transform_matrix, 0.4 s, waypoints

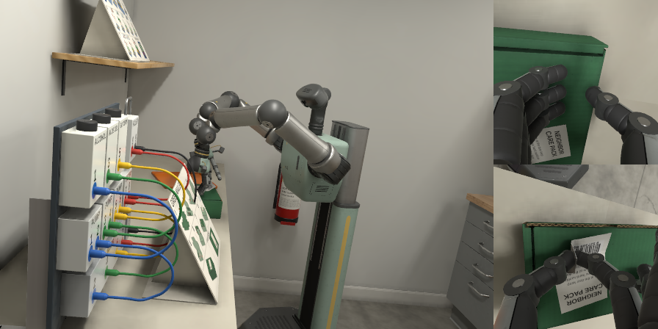R 475 -81 962, -24 29 -92, -5 95 31, 0, tips 0 -8 144, 23 86 142, 0 3 146, -23 77 145. L 567 41 945, 14 -1 -99, 99 -3 14, 20, tips 0 20 145, 23 -18 146, 0 -18 146, -23 -18 146. Base. Camera 912 1725 1451, -31 -93 -21, -95 29 13
right matrix: -0.968 -0.053 -0.244 0.475 -0.125 0.948 0.292 -0.081 0.216 0.314 -0.925 0.962; gripper: 0.000; thumb: 0.000 -0.008 0.144; index: 0.023 0.086 0.142; middle: 0.000 0.003 0.146; ring: -0.023 0.077 0.145
left matrix: 0.035 0.990 0.137 0.567 0.999 -0.033 -0.014 0.041 -0.009 0.138 -0.990 0.945; gripper: 0.020; thumb: 0.000 0.020 0.145; index: 0.023 -0.018 0.146; middle: 0.000 -0.018 0.146; ring: -0.023 -0.018 0.146
base: 0.000 0.000 0.000

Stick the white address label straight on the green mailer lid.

right matrix: -0.938 0.146 -0.314 0.486 0.029 0.937 0.349 -0.083 0.345 0.318 -0.883 0.964; thumb: 0.000 0.019 0.126; middle: 0.000 -0.036 0.114
left matrix: 0.032 0.989 0.145 0.567 0.999 -0.032 0.002 0.040 0.006 0.145 -0.989 0.926; gripper: 0.028; thumb: 0.000 0.020 0.146; index: 0.023 -0.024 0.148; middle: 0.000 -0.025 0.150; ring: -0.023 -0.029 0.151
